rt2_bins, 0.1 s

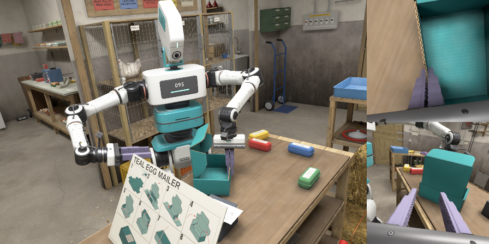R 439 -248 178, 0 98 -18, 100 0 0, 50. L 547 85 52, 6 -3 -100, -48 -88 0, 3. Base. Camera 1477 -339 671, -91 23 -34, 28 95 -10

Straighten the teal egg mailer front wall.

0 128 128 128 128 128 128 155 124 126 128 128 128 154 255 128 128 128
